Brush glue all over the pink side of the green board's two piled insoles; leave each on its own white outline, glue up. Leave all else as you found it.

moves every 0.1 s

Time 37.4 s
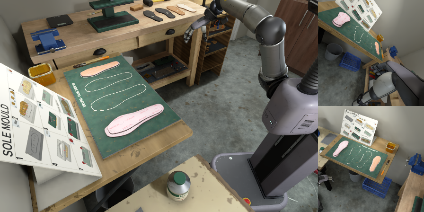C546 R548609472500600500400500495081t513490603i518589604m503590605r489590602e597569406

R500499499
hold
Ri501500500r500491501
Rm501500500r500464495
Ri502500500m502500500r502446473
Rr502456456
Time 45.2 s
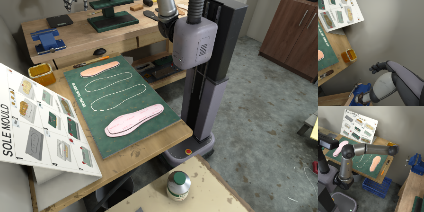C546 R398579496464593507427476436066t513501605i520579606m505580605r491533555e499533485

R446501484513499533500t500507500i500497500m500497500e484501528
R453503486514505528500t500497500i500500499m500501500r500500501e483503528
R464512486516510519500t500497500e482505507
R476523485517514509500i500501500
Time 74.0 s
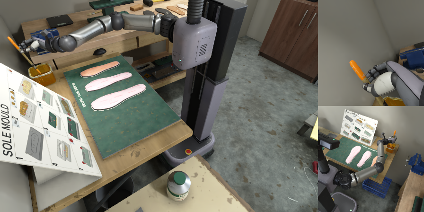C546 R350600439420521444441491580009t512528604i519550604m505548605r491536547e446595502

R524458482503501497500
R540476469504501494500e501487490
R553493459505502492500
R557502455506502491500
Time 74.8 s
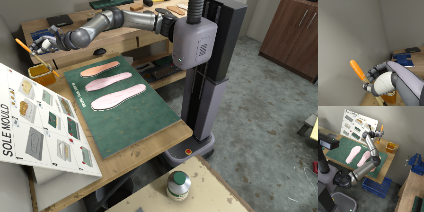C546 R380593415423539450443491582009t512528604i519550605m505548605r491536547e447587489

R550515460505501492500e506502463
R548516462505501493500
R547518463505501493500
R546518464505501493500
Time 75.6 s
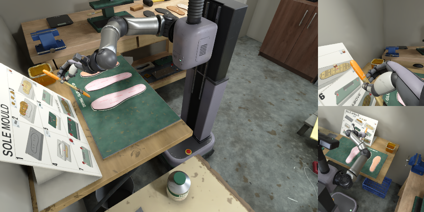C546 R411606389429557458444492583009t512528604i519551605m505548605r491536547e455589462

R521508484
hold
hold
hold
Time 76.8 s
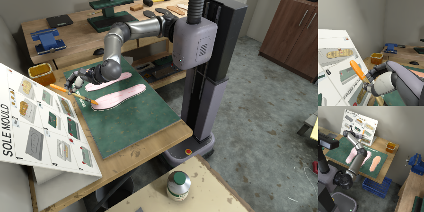C546 R416616385433563461444492583009t512528604i519551605m505548605r491536547e457592457

R542508525504499493500i499496499e492486516
R547506529504500493500e495476516
R551504532503500494500e499468514
R554502533e505459512
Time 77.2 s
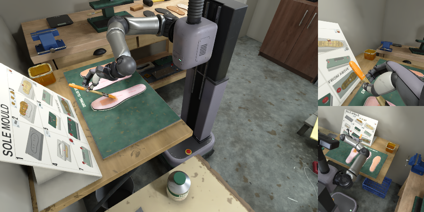C546 R431619393439570463443493582009t512528604i519550605m505548605r491536547e455586462

R555500535e510456509
R555500537501501499500e514457507
R555500538e516461505
R551500537e519464502
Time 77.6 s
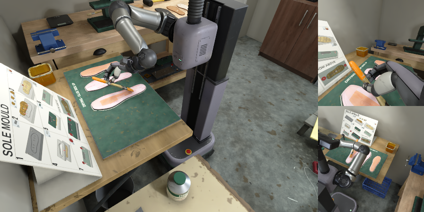C546 R450619405440571463442494582009t512528604i519550605m505548605r491536547e459571465

R533502528501501500500e514473503
R510504516e510481503
R481504496e510484502
R460502480i500496498m500493498e514482499
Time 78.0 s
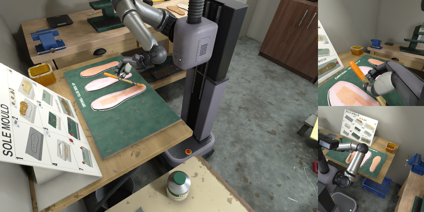C546 R456620412439571464443493582009t512528604i519551605m505548605r491536547e463563466

R447500469e518483493
R444498466e512494489
R442497466
R442497467499500502500
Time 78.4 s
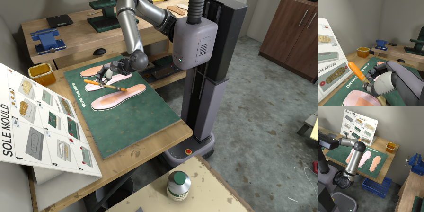C546 R437620401439571465444493582009t512527604i519550604m505548606r491536547e467560463

R444496469498499504500
R448494469496499506500
R452492467495499508500
R457492465495500508500
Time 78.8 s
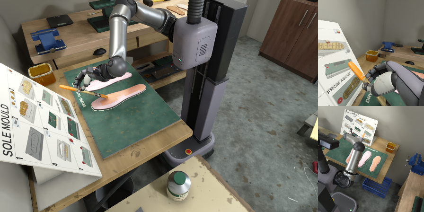C546 R418619391436567462444493582009t512527604i519550604m505548606r491536547e466567457

R473494468
R492495473
R509496479499499502500
R519497483
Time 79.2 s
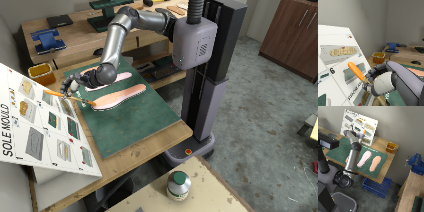C546 R412617381433563461444492583009t512527604i519550604m505548606r491536547e469574449

R533500493501500499500
R546503504503500495500
R553505518504500493500
R552505529504500492500
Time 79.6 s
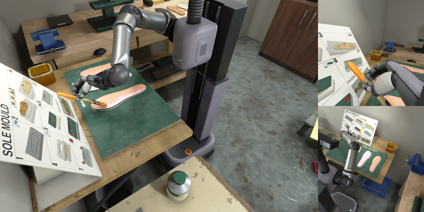C546 R425618380436566462443492582009t512527604i519550604m505548606r491536547e472571449

R550504537503500494500
R550503541503500496500
R553501542i499497499m499492496e505473520
R554500542e513471516
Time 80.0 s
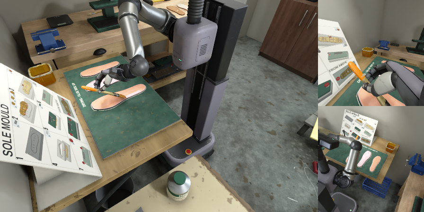C546 R443620393440571464443493582009t512527604i519550604m505548606r491536547e471562456

R554499543e521468514
R550500542e522469513
R532501533e515479510
R510503518
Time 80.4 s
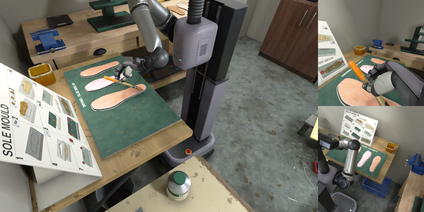C546 R460619407439571464443493582009t512527604i519550604m505548605r491536547e478552461

R482503495
R462502476
R450500465
R446500462
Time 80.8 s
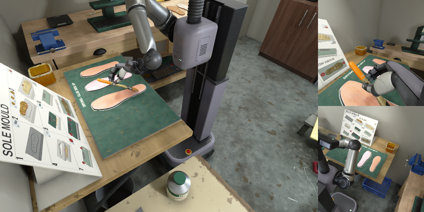C546 R450620402440571464443493582009t512527604i519550604m505547605r491536547e476554460

R445499462499500501500
R446498462
R448496463497500504500e492529481
R450494465496499506500
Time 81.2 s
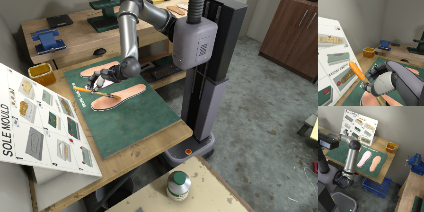C546 R431620389439570464444493582009t512527604i519550604m505547605r491536547e473563453

R450493470495499508500
R452491475495499508500
R471486487496500506500
R492480498498500504500
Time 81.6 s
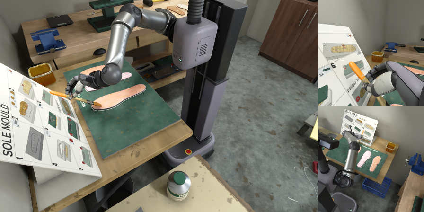C546 R415617381433563461444492583009t512527604i519550604m505547605r491536547e472571448

R505472504
R506467504
R503475502
R501486500
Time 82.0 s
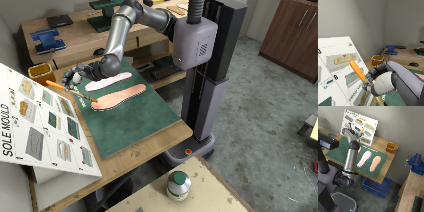C546 R416608382432562460444492583009t512527604i519550604m505548605r491536547e473566450

hold
hold
hold
hold
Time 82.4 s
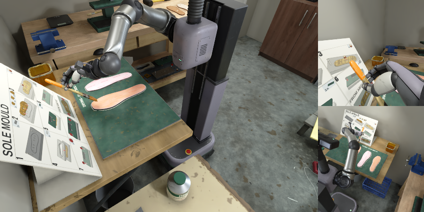C546 R416607382432562460444492583009t512527604i519550604m505548605r491536547e473566450

hold
Rt499511496i500497499
R501500501
hold
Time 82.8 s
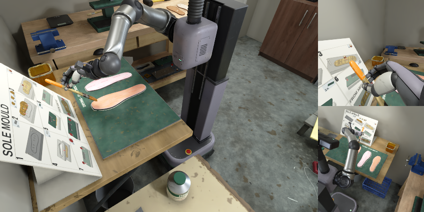C546 R416607382432562460444492583009t512527604i519550604m505548605r491536547e473566450

hold
hold
R489493510499499502500
R476486521497499504500
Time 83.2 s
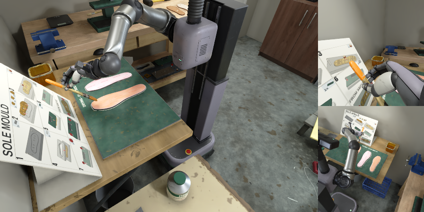C546 R415607382432562460444492582009t512527604i519550604m505548605r491536547e473566451

R461478534495499506500
R454476540494499507500
R450475544495498508500
R449477544495498509500
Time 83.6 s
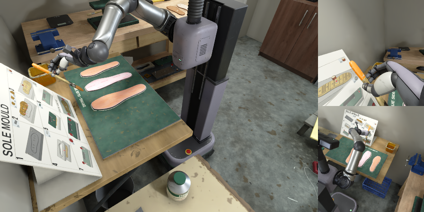C546 R400599395428553455443492582009t512527604i519550604m505548605r491536547e467560463

R449480545494498509500
R448484546494499509500
R447488547494499509500
R446491547494499509500
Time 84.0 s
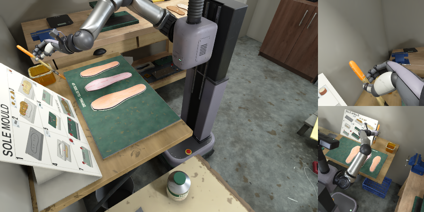C546 R382593411424542451443492581009t512527604i519550604m505548605r491536547e462559477

R446494546494498510500
R446496546494498510500
R447497545494498509500
R450496544494498509500
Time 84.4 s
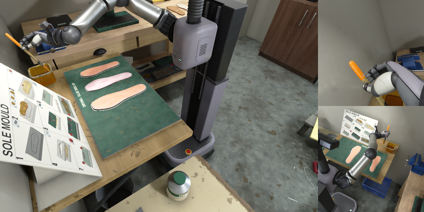C546 R362591427421530446442491581009t512527604i519550604m505548605r491536547e457563487

R458497537495499507500
R469497528497499506500
R482498516
R492498507499500502500
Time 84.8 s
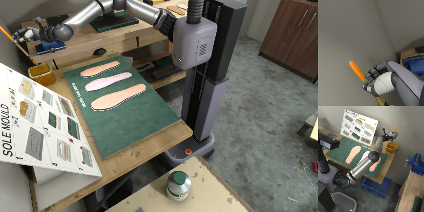C546 R350590438420522444441490580009t512527604i519550604m505548605r491536547e453568491

hold
hold
hold
Ri500498499m500492495
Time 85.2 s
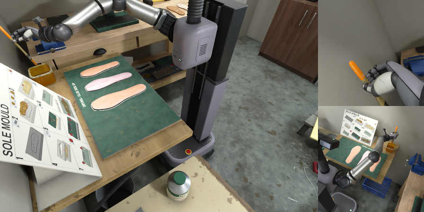C546 R349590439420521444441490580009t512527604i519550604m505548605r491536547e453569491

hold
R502498499
R503498499
hold
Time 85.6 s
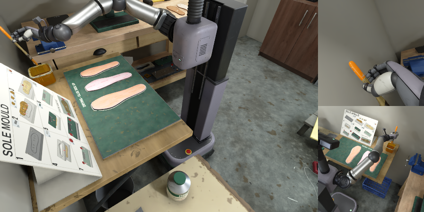C546 R349590438420521444441490580009t512527604i519550604m505548605r491536547e453569491

hold
hold
R501513500
R501528500
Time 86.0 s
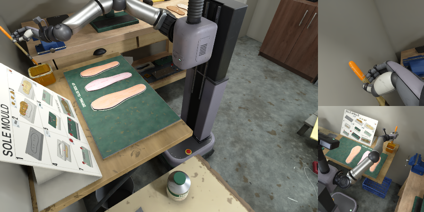C546 R349590438420521444441490580009t512527604i519550604m505548605r491536547e453569491

R501542500
R501544500
R502538499
R502529499
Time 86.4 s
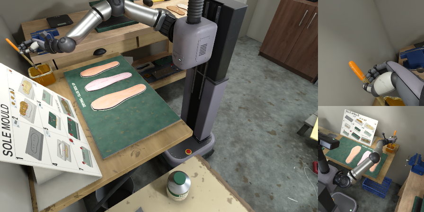C546 R349605439420521444441490580009t512527604i519550604m505548605r491536547e450575489

R502517499
R502508500
R502502500
hold
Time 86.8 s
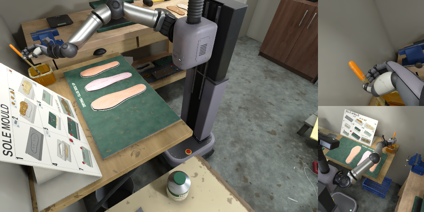C546 R349610438420521444441490580009t512527604i519550604m505548605r491536547e450577489

R501499500
hold
hold
R502483499
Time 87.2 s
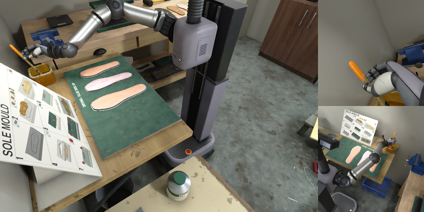C546 R349610438420521444441490580009t512527604i519550604m505548605r491536547e450577489

R502466499
R503450499
R506446498501500500500
R522457491503500497500
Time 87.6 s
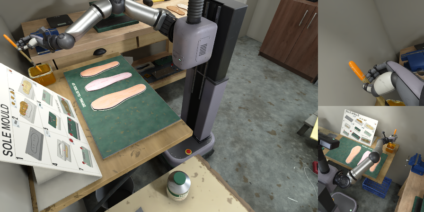C546 R349597438420521444441490580009t512527604i519550604m505548605r491536547e452571490

R540473482505501493500
R555491475507501490500
R561502472507502489500
R560511473508502489500
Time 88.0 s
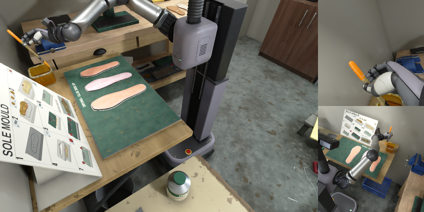C546 R365591431422532447441491581009t512527604i519550604m505548605r491536547e458560491

R558517474507502490500
R554521476507502490500e509491488
R552524477507502491500
R549525478506501491500
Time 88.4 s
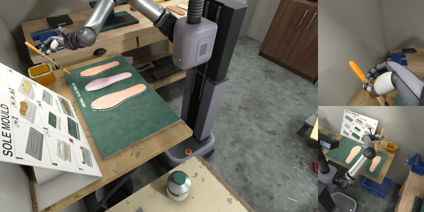C546 R384598423425546452442491581009t512527604i519550604m505548605r491536547e462556487

R547526478506501491500
R542523481505501492500
R535520484505501493500
R523513490
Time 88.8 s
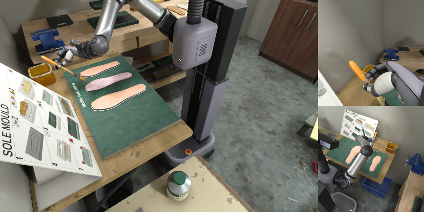C546 R397606416429555455443492581009t512527604i519550604m505548605r491536547e464556480

hold
hold
hold
hold
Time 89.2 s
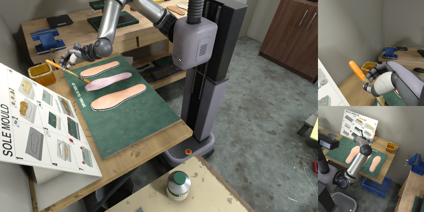C546 R401609415430558457443492581009t512527604i519550604m505548605r491536547e464556479

hold
R500499499
hold
R500499500
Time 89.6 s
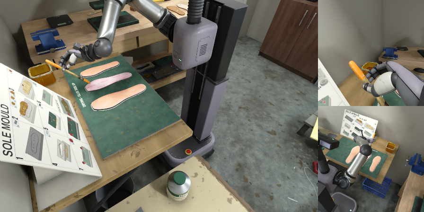C546 R401609415430557457443492581009t512527604i519550604m505548605r491536547e464556479

hold
Rt500512497m500492497
hold
hold
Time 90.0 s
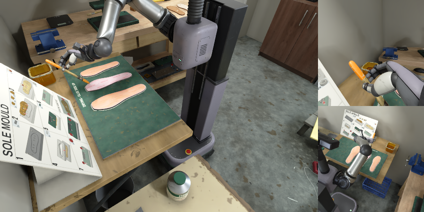C546 R401609415430557457443492581009t512528604i519550604m506548605r491536547e464556479

R501505499499500501500
R501512498
R498518496
R498519496
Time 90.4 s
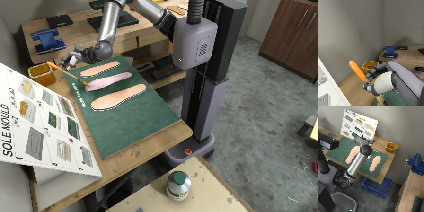C546 R401612414430557456443492582009t512528604i519550604m506548606r491536547e463557477

R507516506502500498500
R522512517503500495500
R535508525504500493500
R542506526504500493500
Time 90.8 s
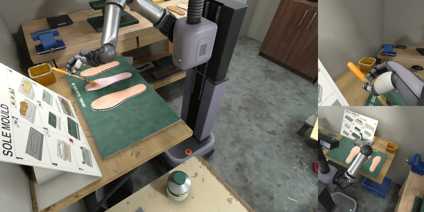C546 R406618418433561458442492581009t512528604i519551604m506548606r491536547e463557480

R547504526504500495500
R549502526t501512496i499498500m499491495
R551501527
R552500528
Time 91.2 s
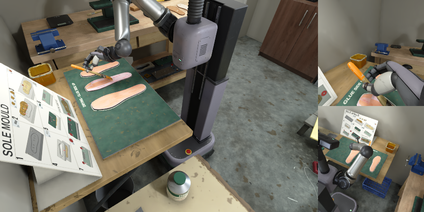C546 R422619427435565460442492581009t513528604i519551604m506548605r491536547e466551486

R552500528
R549499526
R532501519
R510503509
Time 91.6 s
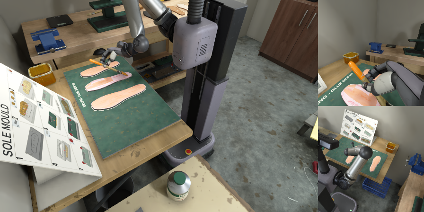C546 R439619436435565460442492581009t513528604i519551604m506548605r491536547e470547490

R481504496
R460502484
R449501476
R446499473
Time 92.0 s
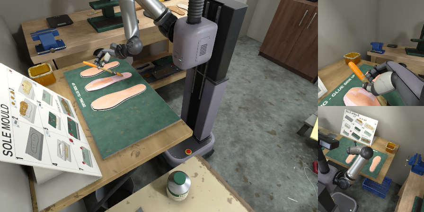C546 R428620433436565460442492581009t513528604i519551604m506548605r491536547e468549489

R446499473
R446498475499500501500
R448495476498500504500t498512495i500498499m499493496
R452493475496500506500
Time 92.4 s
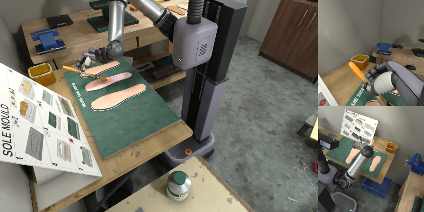C546 R409620424435564460442492581009t513528604i519551604m506548605r491536547e463555484

R458492469495500508500
R466492463495499508500
R482494465496499506500
R497495472
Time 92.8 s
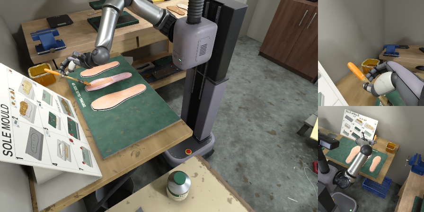C546 R396618414430557457443492582009t512528604i519551604m506548605r491536547e461561475

R509496481
R516497487500500500500
R528500498502500498500
R538503509503500496500
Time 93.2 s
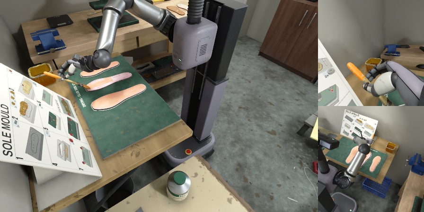C546 R399617408430556456443492582009t512528603i519551604m506549605r491536547e463561471

R545504520504500494500t500511497m498491496e504485517
R546505526504500493500
R546504530504500494500
R546503533503500496500
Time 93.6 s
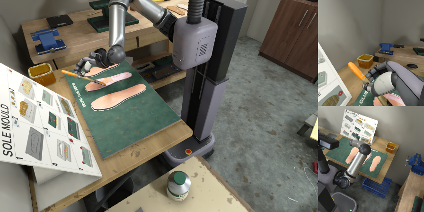C546 R416619416434563459442492581009t512528604i519551604m505548605r491536547e465555477

R548501534
R550500534
R551499534
R548500532
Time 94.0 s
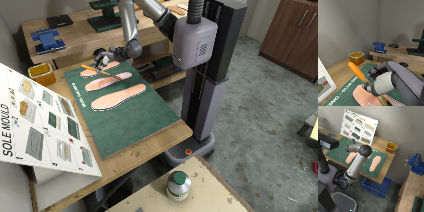C546 R433619428436565459441492581009t512528604i519551604m505548605r491536547e468550484

R532501524
R510502513
R483502495
R463502481
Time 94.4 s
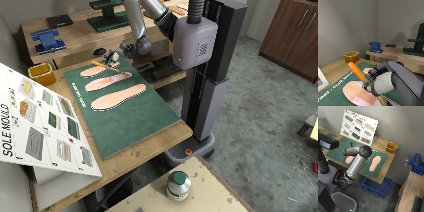C546 R440620434435565460442492581009t512528604i519551604m505548605r491536547e469548487

R452501472
R449499469
R450498469
R451498469499500501500
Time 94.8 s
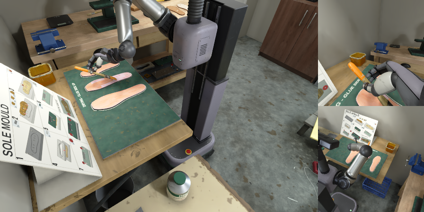C546 R422620424436565460442492581009t512528604i519551604m505548605r491536547e466553482

R452496470497500504500
R454494471496500506500
R456492471495500508500
R461491473495500508500
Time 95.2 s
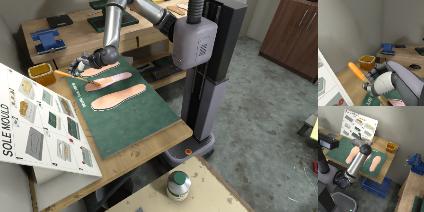C546 R405619414432561458443492582009t512528604i519551604m505548605r491536547e463558475

R479487484
R498482497
R508472504499499502500
R508468504
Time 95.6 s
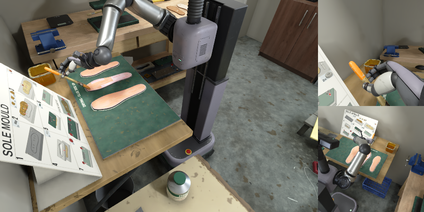C546 R400613411429556456443492582009t512528604i519551604m505548605r491536547e463559474

R503474501
hold
hold
hold
